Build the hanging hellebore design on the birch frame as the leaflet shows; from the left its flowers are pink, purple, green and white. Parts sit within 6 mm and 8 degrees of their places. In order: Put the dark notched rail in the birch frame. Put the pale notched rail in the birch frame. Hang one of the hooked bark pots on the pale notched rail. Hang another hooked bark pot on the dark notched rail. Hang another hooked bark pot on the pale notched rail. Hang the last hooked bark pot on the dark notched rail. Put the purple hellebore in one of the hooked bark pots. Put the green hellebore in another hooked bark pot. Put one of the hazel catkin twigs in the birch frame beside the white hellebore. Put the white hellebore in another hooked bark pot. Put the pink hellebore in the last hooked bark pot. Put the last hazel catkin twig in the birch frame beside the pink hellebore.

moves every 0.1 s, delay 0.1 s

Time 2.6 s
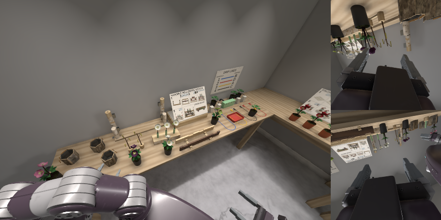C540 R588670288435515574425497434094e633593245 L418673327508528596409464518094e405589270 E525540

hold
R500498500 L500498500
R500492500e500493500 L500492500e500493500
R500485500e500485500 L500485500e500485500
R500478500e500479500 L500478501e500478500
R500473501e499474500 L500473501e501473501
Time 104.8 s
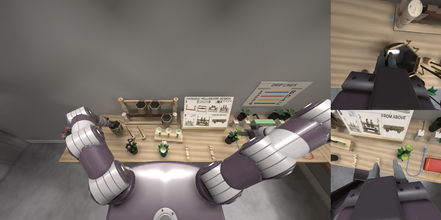C552 R630663339485587547595499532040e602557292 L384707380504593536600499493011e407601324 E500552

L507486511500485499500
L510491507500486499500
L520495504501484499500
L530495505501482499500
L537495506502482499500
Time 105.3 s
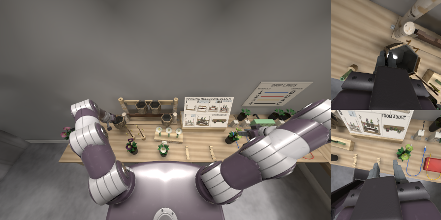C552 R630663339485587547595499532040e602557292 L391702385494593537597497523011e415593328 E500552

L541495507502482499500
L540497509502484499500
L535498513502486498500
L522502515
L511504516501497499500
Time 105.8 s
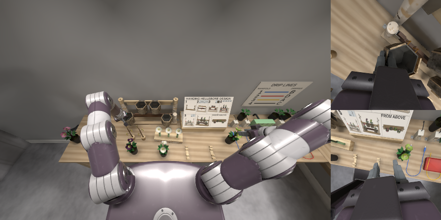C552 R629663339485587547595499532040e602557292 L410701391485592537587494550011e429588336 E500552

L503504512
L500501505500500500500
hold
hold
hold
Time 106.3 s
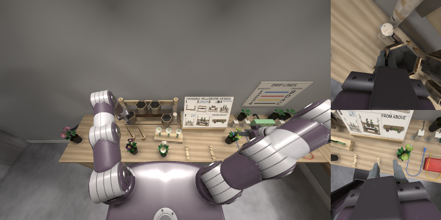C552 R630663339485587547595499532040e602557292 L412702395485592537586493550011e431589340 E500552

hold
L499502501499498500500
L499505501499497500500
Re498502499 L500510502
L500515501
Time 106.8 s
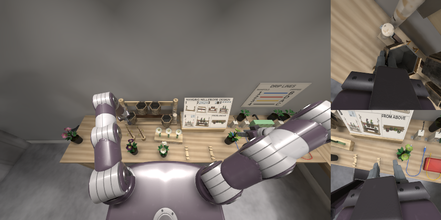C552 R629666339485587547595499532040e603559293 L412707395484592537585494553011e431593341 E500552

L499515501499500500500
L499515500
L500512500
L500509500
L500507500
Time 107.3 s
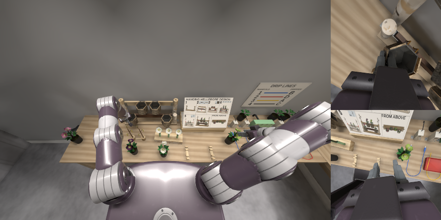C552 R630665339485587547595499532040e602559292 L412714396484592536585495553011e431600342 E500552

L499507499
hold
hold
L500500498
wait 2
L500500498500500500515
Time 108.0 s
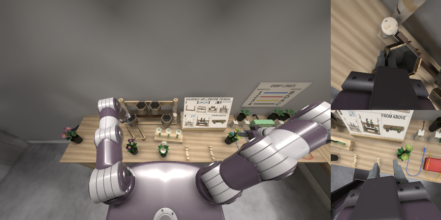C552 R630665339485587547595499532040e602559292 L412716397484592536585494553011e431603342 E500552

hold
hold
hold
L500498498
L501491495
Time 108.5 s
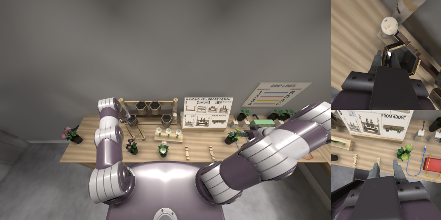C552 R630665339485587547595499532040e602559292 L412717396484592536585494553026e431603342 E500552

L502484492
L503479491
L503477488501500500508
L498475484502500501500
Re502499502 L491476478502500502500e495474486
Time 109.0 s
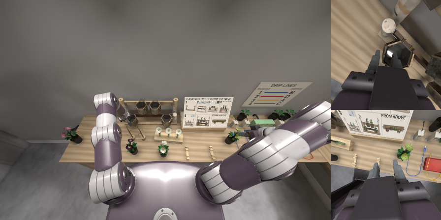C552 R629663339485587547595499532040e601557292 L413705393484592535585495553034e432592341 E500552

L480478468501500505500e490473485
L471483459500499508500
L472492451499498510500
L475497447499499512500
L482501445500501513500
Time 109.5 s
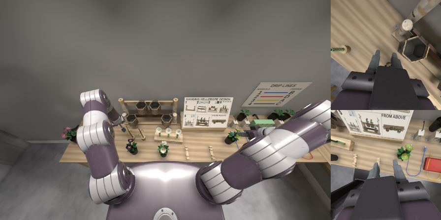C552 R630665339485587547595499532040e603558293 L402698375472589536584505554034e428582333 E500552

L489506445503504512500
L496510446506507510500
L501513448509510508500
L506514451511511506500
L509515454513512504500
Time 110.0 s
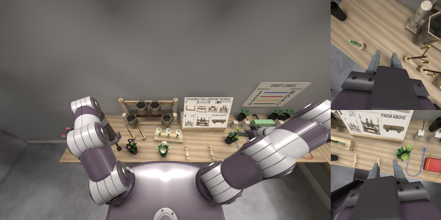C552 R629665339485587547595499532040e603558293 L399703348462579549588515545034e419587327 E500552

L510514460514513503500
L511512465515513502500
L512510470515512501500
L513509474515512501500
L513507478516512501500
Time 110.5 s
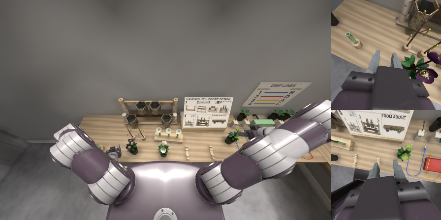C552 R630665339485587547595499532040e603558293 L406709330473562573596509527034e399609307 E500552

L513505480516512500500
L514505482516511500500
L515504485516511500500
L516504487516511499500
L517504488516511499500
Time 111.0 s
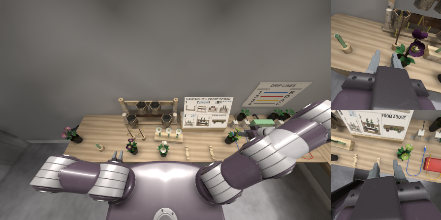C552 R630665339485587547595499532040e603558293 L413712322490539592599504509034e389627273 E500552

L518503490516511499500
L519503492516510499500
L520502494515509499500
L522502496514508499500
L521501498512507499500
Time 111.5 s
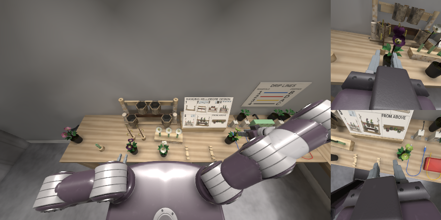C552 R630665339485587547595499532040e603558293 L424713318507511599600502492034e393642255 E500552

L519501500509505500500
L511500501505503500500
L504500501
hold
hold
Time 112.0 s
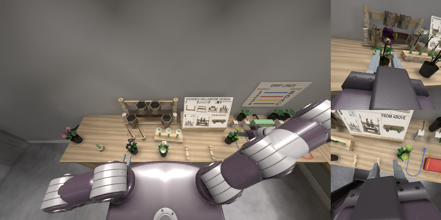C552 R630665339485587547595499532040e603558293 L430714318514500599599502486034e397650254 E500552

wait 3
L500500500
hold
hold
Re497503498 L500499508500496500500
L502499517500493500500
L503499522
L502499524
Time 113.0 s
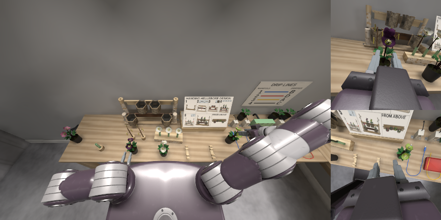C552 R630663339485587547595499532040e602557293 L431712322508500600600502492034e397650260 E500552

L502500526500499500500
L502501526
L502500525
L502500524
L502499521
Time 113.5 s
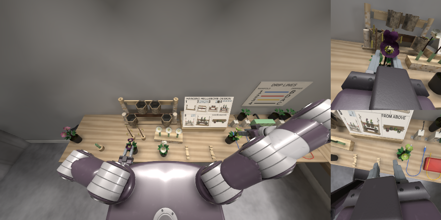C552 R630663339485587547595499532040e602557293 L432712335508500600600502492034e400650285 E500552

L502499517
L500499510
hold
hold
hold
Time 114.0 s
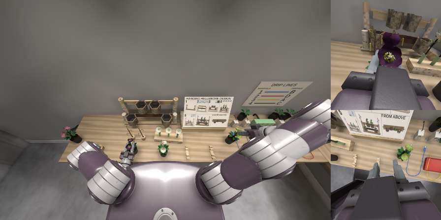C552 R630663339485587547595499532040e602557292 L432712342507500600600502493034e405649298 E500552

L500500499500500500466
hold
hold
hold
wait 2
L499489499
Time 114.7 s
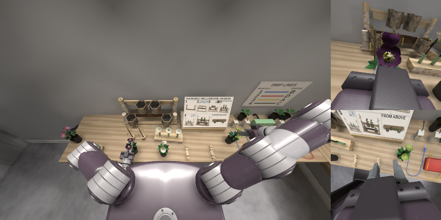C552 R630663339485587547595499532040e602557293 L432712342507500600600502493009e405649298 E500552

L499478500
L500466503
L501458508
L502451514502501500500
L503449519
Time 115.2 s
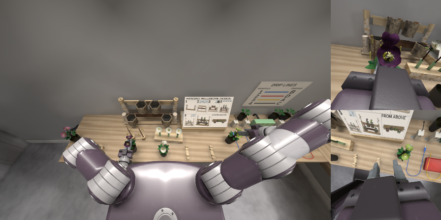C552 R630663339485587547595499532040e602557293 L432699343507501600600502493009e403638303 E500552

L503448522
L504448523503501500500
L504448523
L504448524503502500500
Re500500499 L505449525e528443511
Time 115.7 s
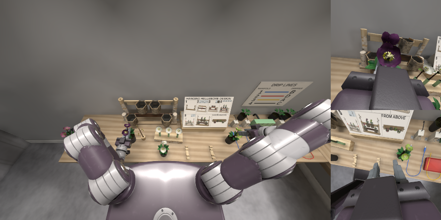C552 R630663339485587547595499532040e602557292 L434673354508499600600503492009e410612319 E500552

Re500500499 L506450527503501500500e534442503
Re500500499 L507452529503501500500e534445501
L508455532502502501500
L509460537502502501500
L511465541502502500500
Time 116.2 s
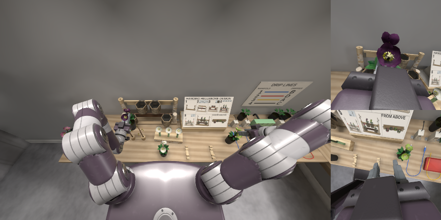C552 R629663339485587547595499532040e602557293 L438648370511496599599503489009e425583322 E500552

L512472545502501500500
L513477548502501500500
L513484549
L512488549
L511494548500501500500
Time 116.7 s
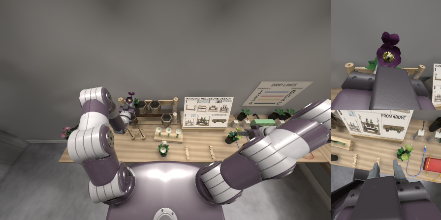C552 R629663339485587547595499532040e602557292 L445635394514493599599504486009e439572325 E500552

L509498544
L505505533
L501508522
L499507510
hold
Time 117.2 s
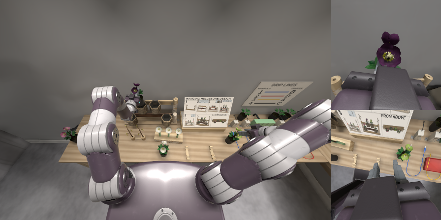C552 R629663339485587547595499532040e602557292 L449634415515492599599503485009e444576331 E500552

hold
hold
hold
hold
hold
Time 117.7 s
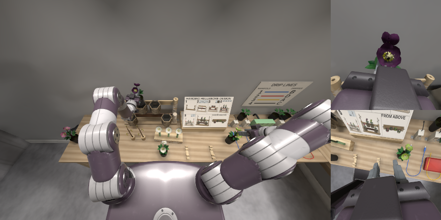C552 R629663339485587547595499532040e602557292 L449635415515493599599503486009e444577331 E500552

L498499498
hold
L498499498
hold
hold
L499507500501499501500
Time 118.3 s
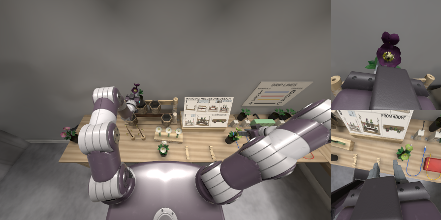C552 R629663339485587547595499532040e602557292 L449636415515493599599503486009e444577331 E500552

L499516501
L499523502
L499526501500499500500
L499528501
L499528500
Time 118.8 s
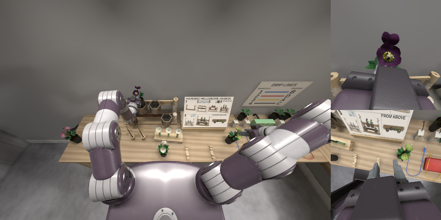C552 R629663339485587547595499532040e602557292 L449645416514492599599505487009e444585335 E500552

L499527500
L499524500
L499519500
L499513500
L499509499
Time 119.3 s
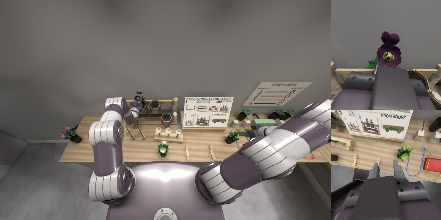C552 R629663339485587547595499532040e602557292 L449658417513492599599505487009e444598338 E500552

L499507499
L499504499
L499502499
hold
hold
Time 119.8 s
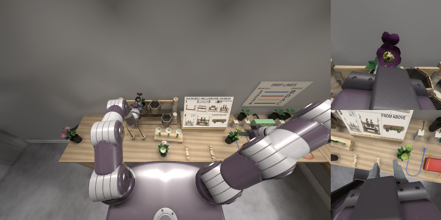C552 R629663339485587547595499532040e602557292 L449661418513491599599505487009e444601339 E500552

L499499500500500500500
hold
hold
hold
hold
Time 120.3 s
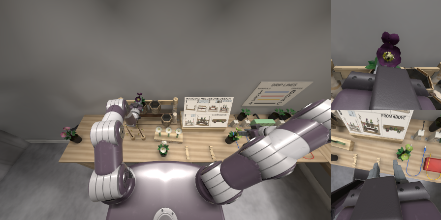C552 R629663339485587547595499532040e602557292 L449661418513492599599505487009e444601338 E500552

L499500498500500500517
hold
hold
hold
R500501499501501500494 L498499496
R503511500504503499500 L497501486
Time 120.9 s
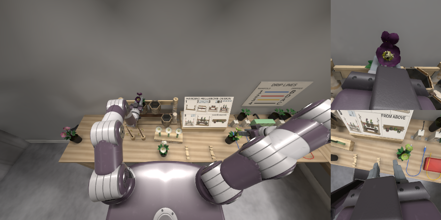C552 R630663339485587547595499532040e602557292 L449661418513492599599505487026e444601338 E500552

R505522501508506499500 L496503475
R508529501512509498500 L495503468500500500500
R509530501514510498500 L495501465
R509528501515511498500 L495501464
R508525500516512498500 L493501466500500500514
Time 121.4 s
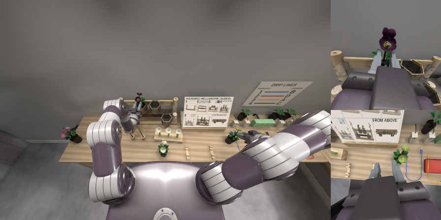C552 R633676340493577564598493519034e609567291 L447663404513493599599505487026e441600336 E500552

R508521500516512497500 L486500468497500500500
R508518500516511498500 L479498471492501501500
R507516500517511498500 L473497475487501501500
R506515499517511499500 L469496477483500502500
R506515499517511499500 L471497479481500502500
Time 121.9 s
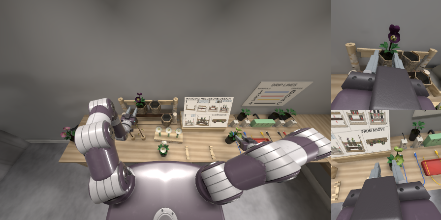C552 R637687341509556583599489497034e617585288 L438663389513507599599504486040e432592330 E500552

R506515499518510499500 L474498480480501502500
R507517499518509499500 L477500481480501502500
R507518499518509500500 L478500480480500502500
R507520500518509500500 L480501480480499502500
R507523500518509500500 L481501479480500502500
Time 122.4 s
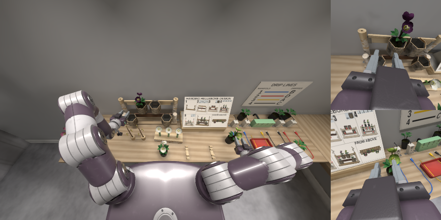C552 R641696342523528593597493478034e620608285 L426662379513541590599503485040e423573320 E500552

R507526500517508500500 L482502477479500502500
R507527499516507500500 L481502475479500502500
R506525499513506500500 L479502472480500502500
R504521500510504500500 L478501470480500503500
R501511500 L478501469480500503500
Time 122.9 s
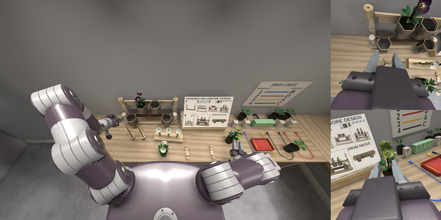C552 R645709342533502594594501467034e616638284 L416664367511570571599501484040e421558310 E500552

R499504499 L478500471481500502500
R499500499500501500500 L481500477484499502500
R500499499 L485499483488499502500
L492499491
hold
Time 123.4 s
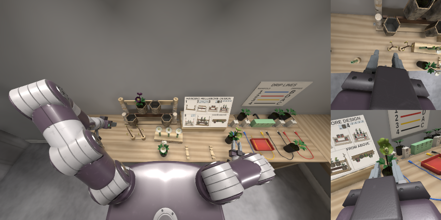C552 R645711342534500594594502466034e614644284 L408663355508586550599500485040e421551305 E500552

hold
L499499499
hold
R499499499
R498499500
R498499500
hold
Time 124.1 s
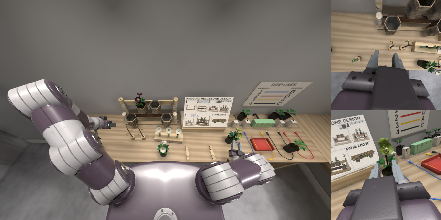C552 R645711342534500594594502466034e614644284 L408663355508587549599500485040e421550305 E500552

R499499499
hold
R500499501
R503499509500498500500
R507499518500496500500
R509499523
R508499524500499500500
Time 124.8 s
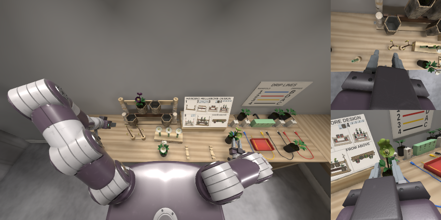C552 R647711348531500595595502469034e613644286 L408663355508587549599500485040e421550305 E500552

R507499523
R507499523
R507499523
R507499523
R506500519
